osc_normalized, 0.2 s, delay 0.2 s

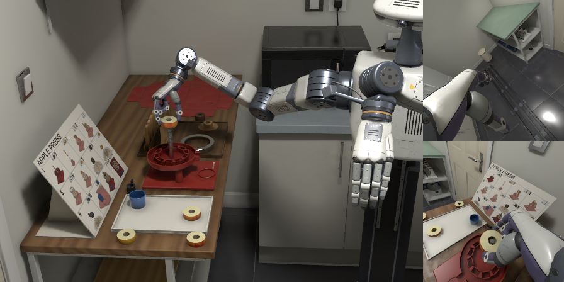R 37 -749 229, 32 24 -91, 67 -74 4, 33, tips 15 13 124, 15 79 125, 6 45 63, -10 42 56, -22 41 51. L 621 -71 417, 0 0 -100, -100 0 0, 96, tips 15 12 123, 21 -106 124, 4 -106 125, -13 -107 122, -28 -104 102. Base. Camera 1675 -29 1059, -84 -29 -46, -31 95 -4

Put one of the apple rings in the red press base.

[0.002, -0.001, -0.232, 0.000, 0.000, 0.000, 0.62, 0.000, 0.000, 0.000, 0.000, 0.000, 0.000, 0.000, 0.000, 0.000, 0.000, 0.000, 0.000, 0.000, 0.000, 0.000, 0.000, 0.000, 0.000, 0.000, 0.000, 0.000, -1.00, 0.000, 0.000, 0.000, 0.000, 0.000, 0.000, 0.000, 0.000, 0.000, 0.000, 0.000, 0.000, 0.000, 0.000, 0.000, 0.000, 0.000, 0.000]
